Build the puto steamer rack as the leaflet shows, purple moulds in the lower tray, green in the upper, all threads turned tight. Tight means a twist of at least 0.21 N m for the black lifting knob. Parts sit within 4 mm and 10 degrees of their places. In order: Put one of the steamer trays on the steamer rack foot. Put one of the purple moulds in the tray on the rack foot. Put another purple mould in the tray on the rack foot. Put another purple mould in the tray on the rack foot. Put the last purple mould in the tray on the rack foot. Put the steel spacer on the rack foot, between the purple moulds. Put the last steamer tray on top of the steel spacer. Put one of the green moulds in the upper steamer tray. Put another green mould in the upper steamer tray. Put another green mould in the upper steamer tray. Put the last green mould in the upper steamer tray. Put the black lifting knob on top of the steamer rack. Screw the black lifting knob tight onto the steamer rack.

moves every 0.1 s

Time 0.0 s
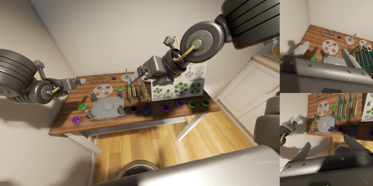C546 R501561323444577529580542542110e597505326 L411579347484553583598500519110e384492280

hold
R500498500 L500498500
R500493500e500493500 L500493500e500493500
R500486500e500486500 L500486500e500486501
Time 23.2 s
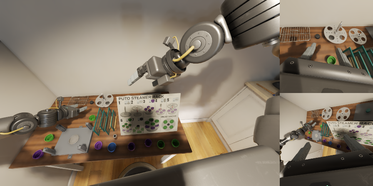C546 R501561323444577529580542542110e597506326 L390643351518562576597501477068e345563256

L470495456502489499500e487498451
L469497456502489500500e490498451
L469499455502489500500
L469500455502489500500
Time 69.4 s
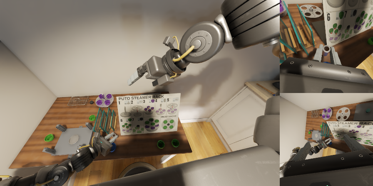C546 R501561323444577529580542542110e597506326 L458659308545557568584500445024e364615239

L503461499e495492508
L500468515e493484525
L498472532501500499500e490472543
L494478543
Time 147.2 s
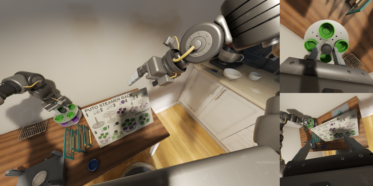C546 R501561323444577529580542542110e597505326 L360648345500600500444500417042e362559288

L500500500500498500500
L500500500500500500479
hold
hold
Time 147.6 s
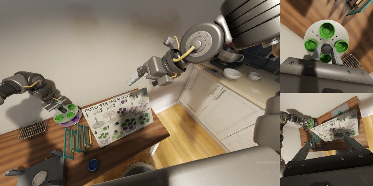C546 R501561323444577529580542542110e597505326 L361648345500600500445500417032e363560288

hold
L500500500500504500500
L500500500500523500500
L500500500500544500500
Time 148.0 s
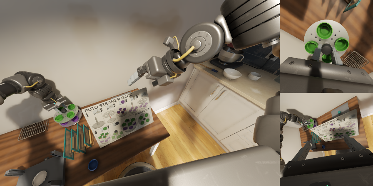C546 R501561323444577529580542542110e597505326 L360648345500600500427500432031e363559288

L500500500500554500500e501489502
Re500500500 L500500500501556500500
L500500500501556500500
L500500500501556500500
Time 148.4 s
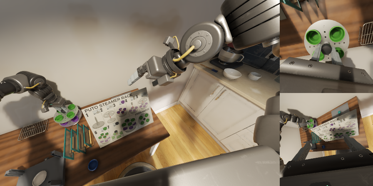C546 R501561323444577529580542542110e597505326 L361648345501600500400501508031e363554289

L500500500501556500500
L500500500500556500500
L500500500500555500500
L500500500501556500500
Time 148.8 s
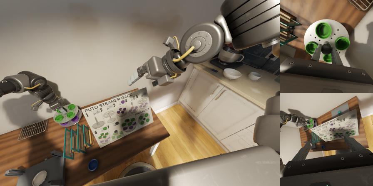C546 R501561323444577529580542542110e597505326 L361648345501600500438501579031e364551290

L500500500501556500500e500496500
L500500500501556500500e500501499
L500500500501556500500e499502499
L500500500501555500500
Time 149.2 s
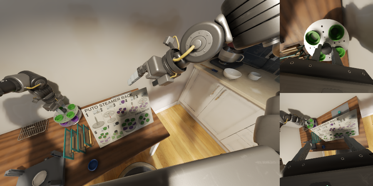C546 R501560323444577529580542542110e597505326 L361648345501600499517501599031e365550290

L500500500501556500500e499501499
L500500500501552500511
L500500500501533500500
hold
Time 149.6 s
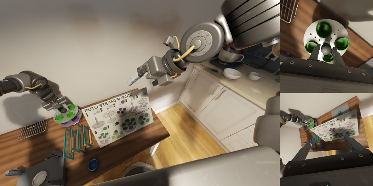C546 R501561323444577529580542542110e597505326 L361648345500600499570500572042e365549291

hold
L499500500501496499500
L500500500501477499500
L500500500500456500500
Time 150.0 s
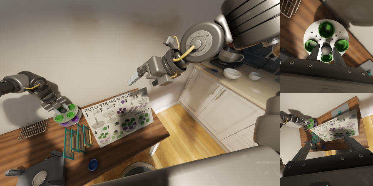C546 R501561323444577529580542542110e597505326 L361648345501600500552499586042e364550290

L500500500499446500500
L500500500499444500500
L500500500500444500500
L500500500500445500500
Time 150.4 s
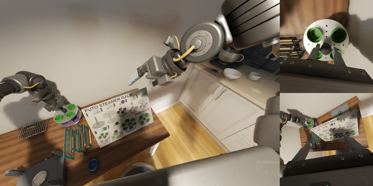C546 R501561323444577529580542542110e597505326 L360648345501600501472500596042e363555289

L500500499499445500500
L501499500500444500500e499502501
L501500500500444500500
L500499500500444499500e499500500
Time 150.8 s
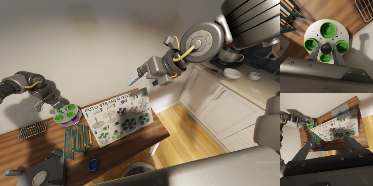C546 R501561323444577529580542542110e597505326 L361648345501600501410500544042e362558288

L500500500500445499500e500498501
L500500500500444500500e500497501
L500500500499444500500e502499500
L500500500499444500500
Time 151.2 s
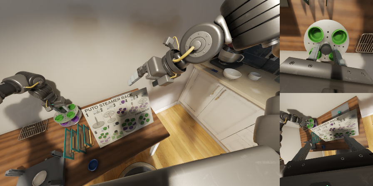C546 R501561323444577529580542542110e597505326 L360648345500600500407500463042e363557288

L500499500500444500500e499504501
L501500500500447500500
L500500500500467500500
hold
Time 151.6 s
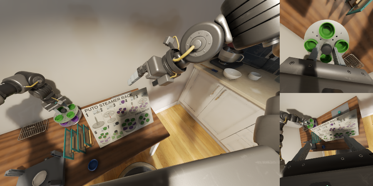C546 R501561323444577529580542542110e597505326 L361648345500600500445500417042e363559288

hold
L500499500500500500479
hold
hold
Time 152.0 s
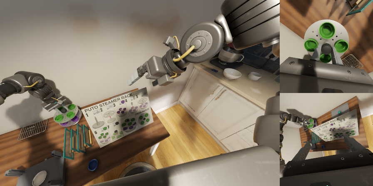C546 R501561323444577529580542542110e597505326 L360648345500600500445500417031e363559288

hold
hold
hold
L501500500500523500500
L501500500501546500500
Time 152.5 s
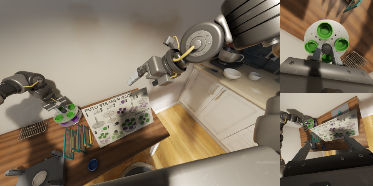C546 R501561323444577529580542542110e597505326 L360648345500600500427500431030e363559288

L501500500501555500500e499490500
L500500500501556500500
L500500500500556499500
L500500500500556500500
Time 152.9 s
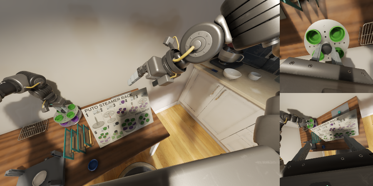C546 R501561323444577529580542542110e596505326 L360648345500600500400500507030e363555289

L500500499501556500500e501489502
Re500499500 L500500499500555499500
L500500499500556500500e503488503
L500500500500556500500e503494503
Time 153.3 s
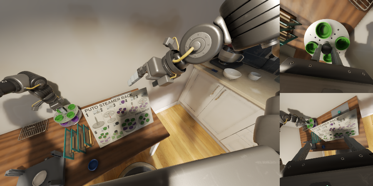C546 R501561323444577529580542542110e596505326 L361648345501600500438500578030e364551290

L499500500500556500500e499499502
L499500500500557500500
L499500500501556500500e499500499
L499500500501556500500
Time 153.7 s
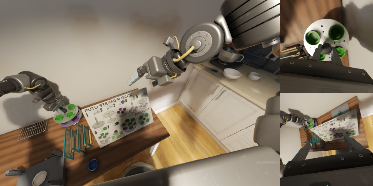C546 R501561323444577529580542542110e597505326 L361648345501600500516500599030e364550290

L499500500501556500500e499500499
L499500500501552500512e499503499
Re500501502 L499500501501533499500
hold
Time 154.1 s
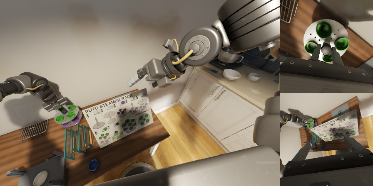C546 R501562323444577529580542543110e596505327 L361649345501600499570500572041e365552291

L500500500500502500500
L501498501500496500500
L501500499500477500500
L500500500500456500500
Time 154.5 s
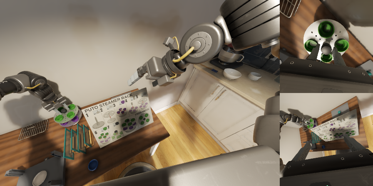C546 R501561323444577529580542542110e596506326 L361648345501600500552500586042e364553290

L500501500500446500500
L500501500500444500500e497507499
L500500499499444500500
L500499500499444500500
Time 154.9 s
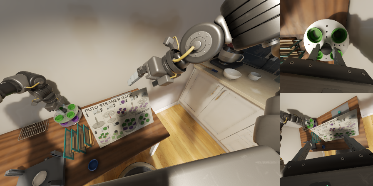C546 R501561323444577529580542542110e597506326 L361648345501600500472501596042e363556289

L500500500500444500500e498505499
L500500500500444500500
L500500500500444500500e499501499
L500500500500445500500
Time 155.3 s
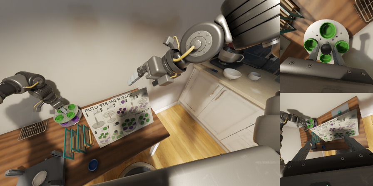C546 R501561323444577529580542542110e597506326 L361648345501600501410500543042e363558288

L500500500500444500500e500497499
L500500499499444500500
L501499500499444499500e501500502
L501500500500444499500
